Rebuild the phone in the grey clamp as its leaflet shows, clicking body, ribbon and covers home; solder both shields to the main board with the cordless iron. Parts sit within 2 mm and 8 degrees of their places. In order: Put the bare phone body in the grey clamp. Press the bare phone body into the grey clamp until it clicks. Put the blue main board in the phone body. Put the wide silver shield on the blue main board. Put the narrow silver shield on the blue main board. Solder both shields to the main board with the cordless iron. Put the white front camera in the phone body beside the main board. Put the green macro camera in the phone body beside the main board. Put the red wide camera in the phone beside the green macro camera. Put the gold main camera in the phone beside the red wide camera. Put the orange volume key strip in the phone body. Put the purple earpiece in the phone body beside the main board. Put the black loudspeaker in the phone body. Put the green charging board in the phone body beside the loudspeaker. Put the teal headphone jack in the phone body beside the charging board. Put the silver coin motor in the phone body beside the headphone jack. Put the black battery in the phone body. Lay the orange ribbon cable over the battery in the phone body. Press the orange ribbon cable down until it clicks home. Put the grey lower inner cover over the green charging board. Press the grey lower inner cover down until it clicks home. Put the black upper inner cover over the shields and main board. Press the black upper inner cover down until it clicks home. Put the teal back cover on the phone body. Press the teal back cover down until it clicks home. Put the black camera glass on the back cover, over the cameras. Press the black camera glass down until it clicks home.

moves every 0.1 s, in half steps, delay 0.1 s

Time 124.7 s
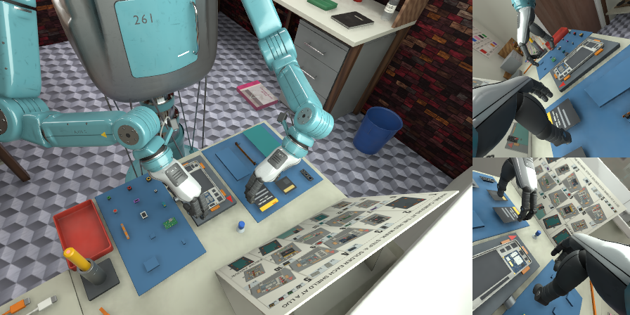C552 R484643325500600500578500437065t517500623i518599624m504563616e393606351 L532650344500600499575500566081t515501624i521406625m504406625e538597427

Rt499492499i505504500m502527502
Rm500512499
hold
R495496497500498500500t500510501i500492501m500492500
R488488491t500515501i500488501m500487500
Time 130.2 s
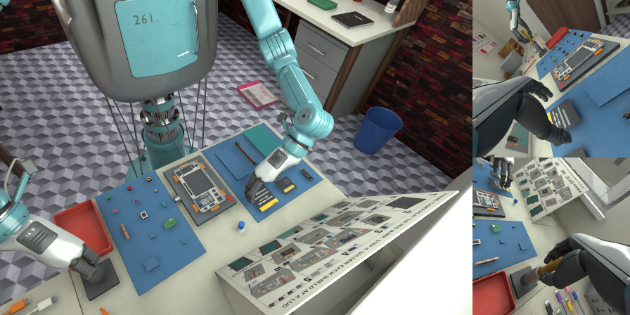C552 R440632287500600500591500460017t515531624i524563625m506563625e363583341 L532650344500600499575500566081t515501624i521406625m504406625e538597427

Rt500504500i500495500m500496500
Rt500504500i500495500m500496500
Rt500499500i499500500m500496500
Ri500501499m500495500
Rt500505498i500497499m500500499
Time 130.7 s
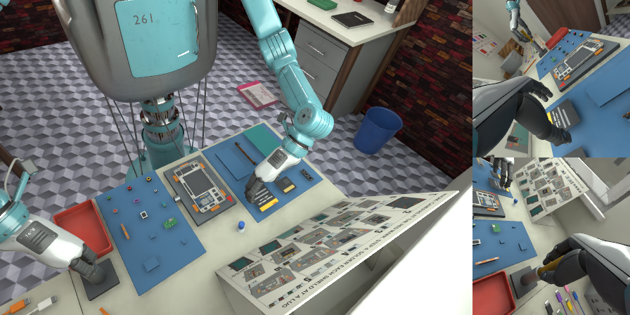C552 R440632287500600500591500460012t515532625i524559626m506558625e363583341 L532650344500600499575500566081t515501624i521406625m504406625e538597427

Rt500511497i500495499m500499499
R500494500t500510498m500500499
R500484500m500498499
R500474500i499495498m500497498
R500466500t501508498m500496498
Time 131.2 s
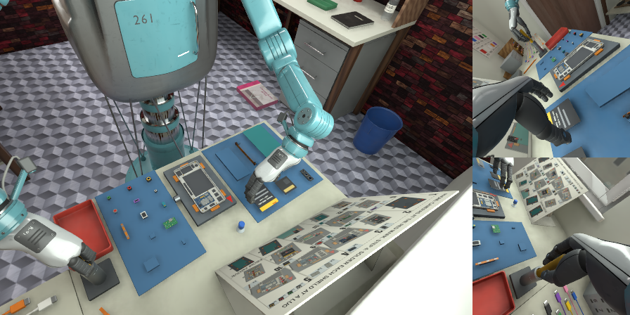C552 R440630287500600500592500460009t515534624i525559626m506559625e363582340 L532650344500600499575500566081t515501624i521406625m504406625e538597427

R500456500i498494498
R500448500t502510497
R500446500i498494498m500495498
R500448500502500500500t502511497
R500452498
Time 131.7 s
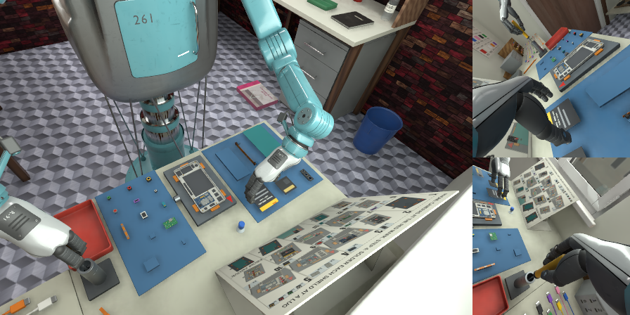C552 R440617287500600500592500460009t515534624i524558625m506558625e361578338 L532650344500600499575500566081t515501624i521406625m504406625e538597427

R500458498i499493498
R500464500
R500472502
R500484500
hold
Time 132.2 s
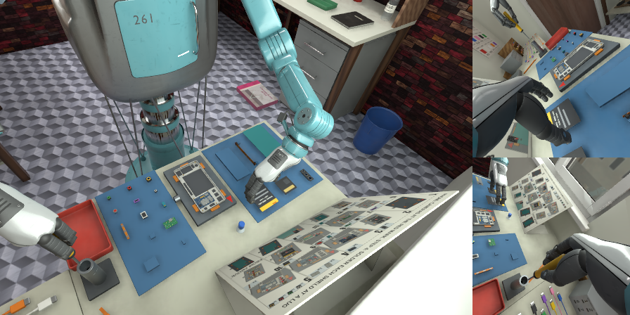C552 R440608287500600500591500460009t515534625i524558626m507558625e361574336 L532650344500600499575500566081t515501624i521406625m504406625e538597427

hold
R500500500
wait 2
R511500513
R526500527
R543500545
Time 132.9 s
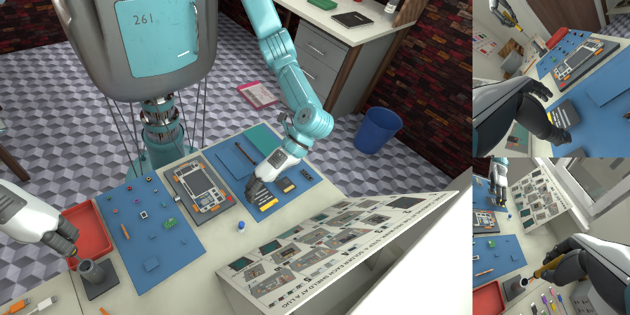C552 R442608288500600501591501460009t515534625i524558626m507558625e362574336 L531650344500600499575500566081t515501624i521406625m504406625e538597427

R554502558
R566506569
R574510576
R576516578
R576522578
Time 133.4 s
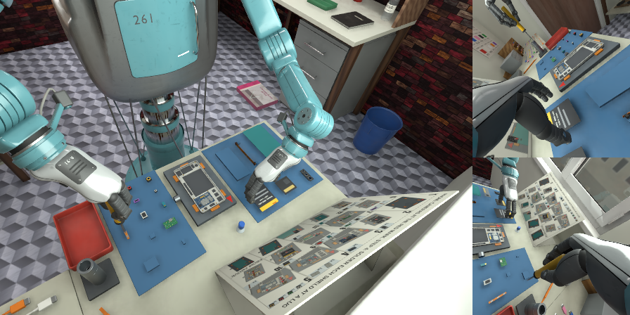C552 R458609305500600500591501459009t515534625i524558626m507558625e369581335 L532650344500600499575500566081t515501624i521406625m504406625e538597427

R576526576
R579526575
R577528572m499496499
R575530572
R567532564
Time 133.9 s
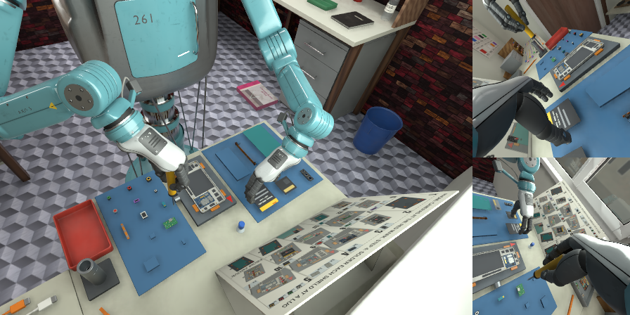C552 R479617325499600500591501459009t515535625i524558626m506558625e387593337 L532650344500600499575500566081t515501624i521406625m504406625e538597427

R557534555
R543534541
R534534529
R522528518
R512520509
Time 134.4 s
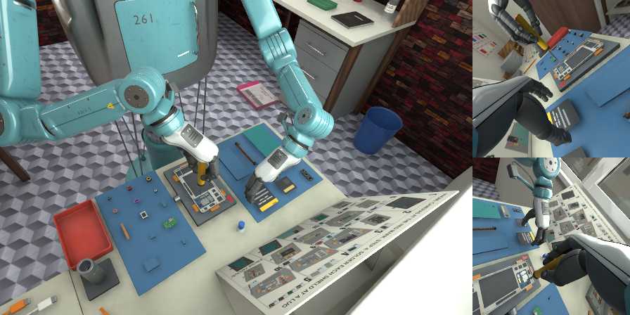C552 R492626337499600501591501460008t516535625i524558626m506558625e400600342 L532650344500600499575500566081t515501624i521406625m504406625e538597427

Rt502510497i498492497
R500502500
hold
R500500500
Rt501509498i498493498m501498499
Rt501507498i498494498
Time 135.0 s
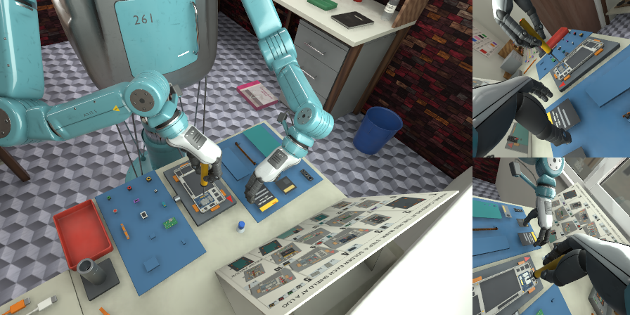C552 R493627338500600500591500460008t516534625i524558625m506558625e401601343 L532650344500600499575500566081t515501624i521406625m504406625e538597427

hold
Ri499494498m500498499
hold
hold
R498504500
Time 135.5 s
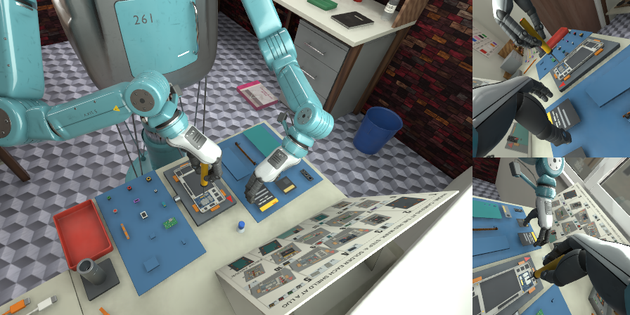C552 R493627338500600501591500460009t516534625i524558626m506558625e401601343 L532650344500600499575500566081t515501624i521406625m504406625e538597427

R497508497
R497512497
R499512498
R500510500
hold
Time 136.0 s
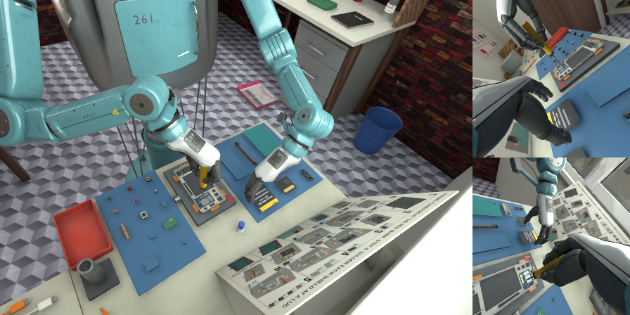C552 R492630337500600501591501460009t516534625i524558626m506558625e400602344 L532650344500600499575500566081t515501624i521406625m504406625e538597427

R500502500
hold
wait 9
R502498500
R501492502
R501486502
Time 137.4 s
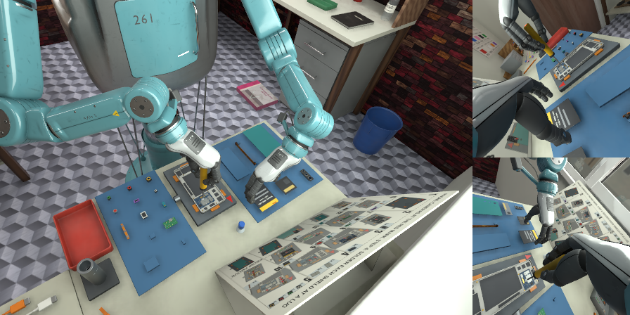C552 R492630337500600500591500460009t516534625i524558626m506558625e400602344 L532650344500600499575500566081t515501624i521406625m504406625e538597427

R509488506
R516492512
R516496512
R510498509
R505500503
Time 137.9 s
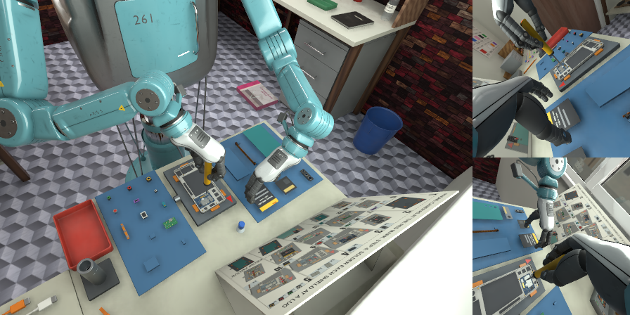C552 R495628339500600501591501460009t516534625i524558626m506558625e404602344 L532650344500600499575500566081t515501624i521406625m504406625e538597427

hold
hold
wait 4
R502506500
R502512500
R500512502
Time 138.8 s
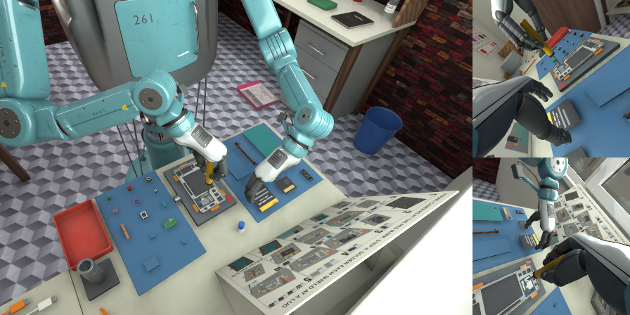C552 R496628340500600500591500460009t516534625i524558626m506558625e404602345 L532650344500600499575500566081t515501624i521406625m504406625e538597427

R500508502
R500506500
hold
R500500500
hold
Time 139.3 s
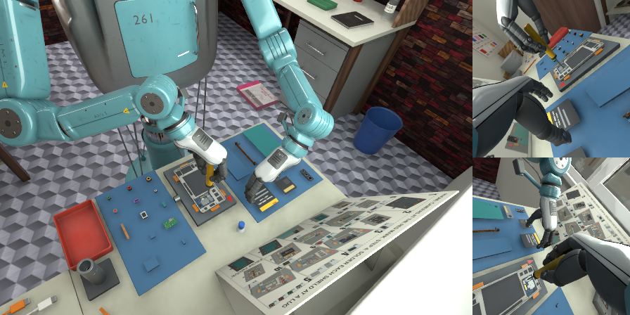C552 R496630340500600501591500460009t516534625i524558626m506558625e404603345 L532650344500600499575500566081t515501624i521406625m504406625e538597427

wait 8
R500494500
R500490500
R500486500
R500486500
R500488500
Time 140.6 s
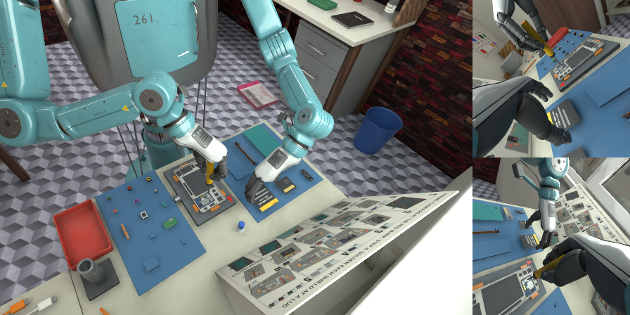C552 R496628340500600501591500460009t516534625i524558626m506558625e404602345 L532650344500600499575500566081t515501624i521406625m504406625e538597427

R500490500
hold
hold
hold
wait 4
R497484497
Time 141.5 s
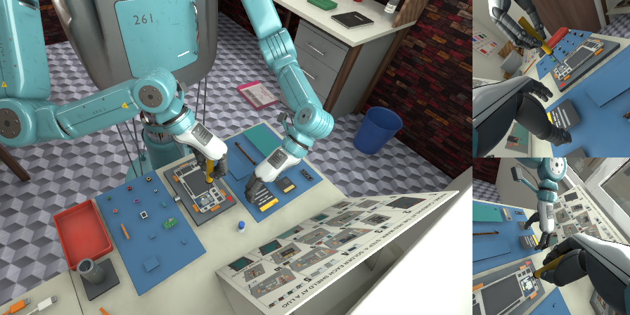C552 R496627340500600501591500460009t516534625i524558626m506558625e405602344 L532650344500600499575500566081t515501624i521406625m504406625e538597427

R490468491
R479452483
R467444474
R449446457500500498500t502508498
R434458441t502509497
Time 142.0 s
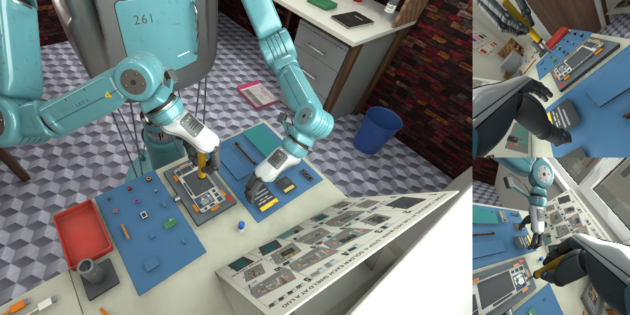C552 R490616335500600500591500460009t516534625i524558626m506558625e403599341 L532650344500600499575500566081t515501624i521406625m504406625e538597427

R424470430t502511497i498493498m500497499
R423476428500500500500
R421480425t501510497i498492497
R421480425
R421480425500500498500
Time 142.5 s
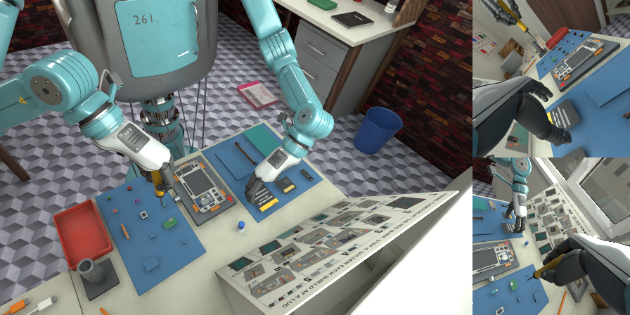C552 R470609317501600500591499460009t516534625i524558626m506558625e383590335 L532650344500600499575500566081t515501624i521406625m504406625e538597427

R423482428
R423486426
R425490426
R434494433
R442500441
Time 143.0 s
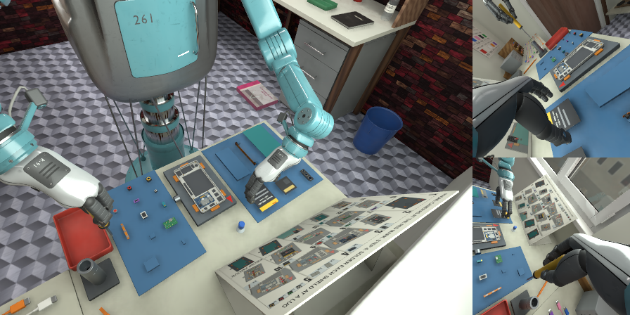C552 R450605297502600501592498460009t516534625i524558626m506558625e366579336 L532650344500600499575500566081t515501624i521406625m504406625e538597427

R454508452
R466512463
R478516478498502500500
R490520491t501507498i499495498m500498499
R499514498
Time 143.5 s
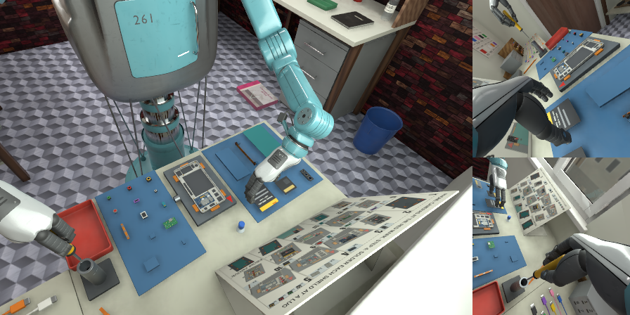C552 R440607287503600500591498459009t516534625i524558626m506558625e361576337 L532650344500600499575500566081t515501624i521406625m504406625e538597427

hold
R500500500
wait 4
R502508500
R502516500500498502500
R500526500
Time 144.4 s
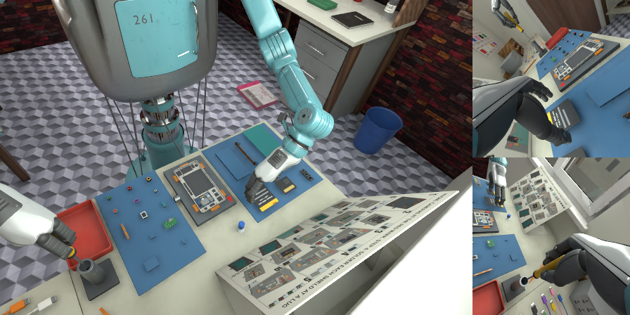C552 R440609287502600500591498459009t516534625i524558625m506558625e361576337 L532650344500600499575500566081t515501624i521406625m504406625e538597427

R500532500
R500536500498502500500
R500536500
R500534500500500500500
R500530500
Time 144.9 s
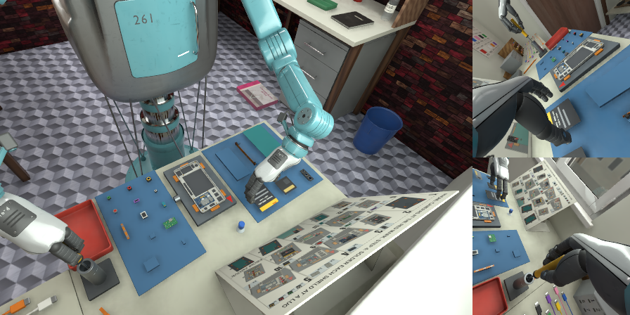C552 R440618287502600499591498459009t516534625i524558625m506558625e361579339 L532650344500600499575500566081t515501624i521406625m504406625e538597427

R500522500
R500514500
R500508500
hold
hold
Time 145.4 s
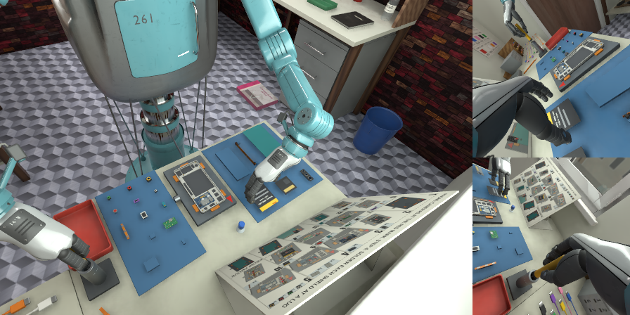C552 R440623287502600499591498459009t516534625i524558625m506558625e361581340 L532650344500600499575500566081t515501624i521406625m504406625e538597427

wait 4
R500500500
R500504500
R500510500
R500514500
R500520500
R500524500
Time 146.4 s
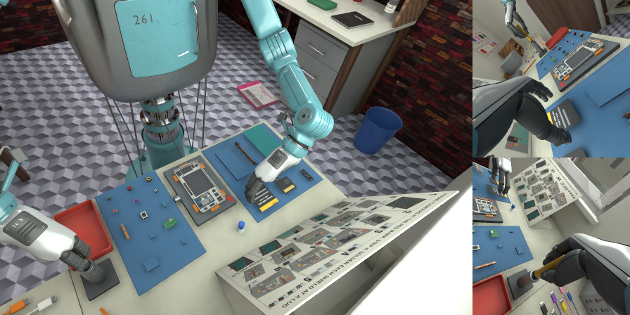C552 R440625287502600499591498459009t516534625i524558625m506558625e362582341 L532650344500600499575500566081t515501624i521406625m504406625e538597427

R500522500
R500520500
R500516500
R500512500t501505499i499496499m500499500
Rt500502500i500499500
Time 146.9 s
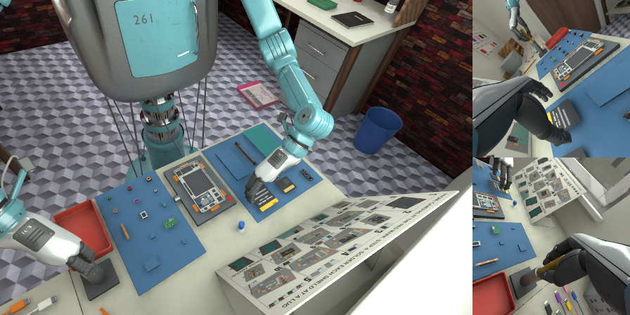C552 R440631287502600499591498459009t516534625i524558625m506558625e362584342 L532650344500600499575500566081t515501624i521406625m504406625e538597427

Rt500499500i500501500m500501500
Rt500499500i500501500m500501500
Rt500498500i500502500m500502500
Rt500498500i500502500m500503500
Rt500495500i500506500m500506500
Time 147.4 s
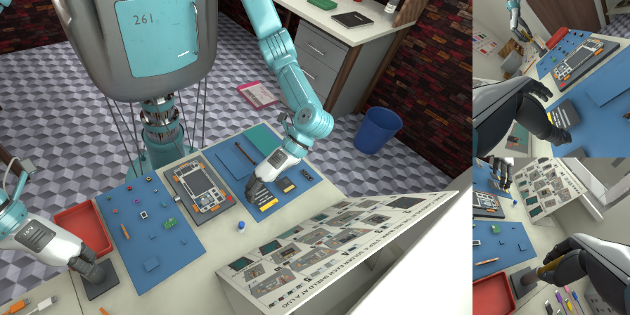C552 R440631287502600499591498459013t515532625i524560626m506560626e363584342 L532650344500600499575500566081t515501624i521406625m504406625e538597427

Rt500490500i500511500m500511500
Rt500492500
hold
hold
hold
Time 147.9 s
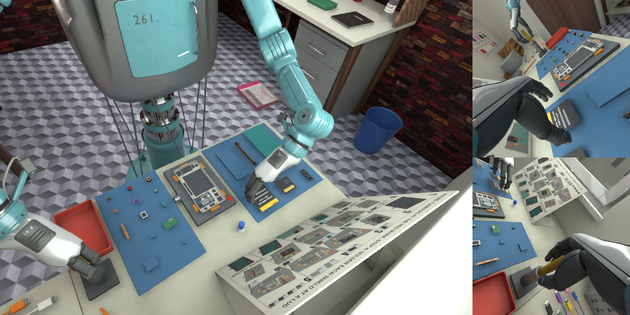C552 R440631287502600499591498459033t515523625i524571626m507571626e363584342 L532650344500600499575500566081t515501624i521406625m504406625e538597427

hold
hold
Ri499500500
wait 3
R500482500
R500460500
R500434500
R503420505
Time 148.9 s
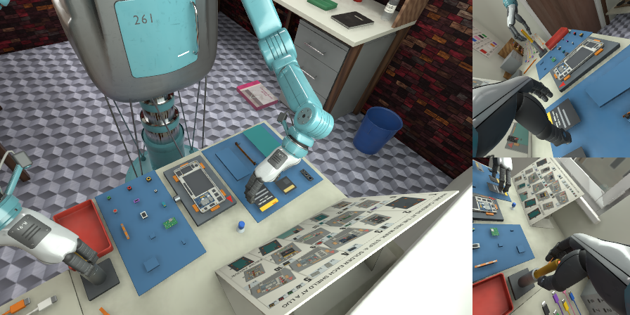C552 R440626287502600499591498459034t515522625i523571626m507572626e362583341 L532650344500600499575500566081t515501624i521406625m504406625e538597427

R520424521
R539444542
R552472556
R554494556
R544504548
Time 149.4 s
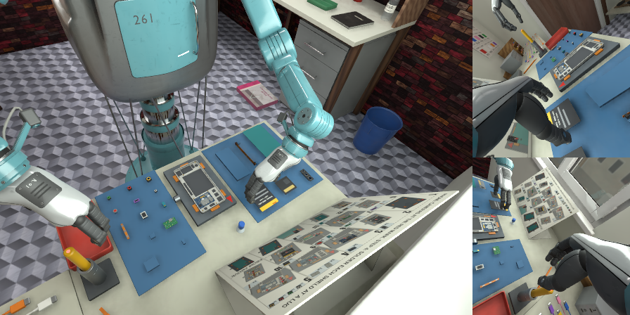C552 R449611296501600499591498459034t515522625i523571626m506572626e363579338 L532650344500600499575500566081t515501624i521406625m504406625e538597427

R533504535
R518502519
R506500508
hold
hold
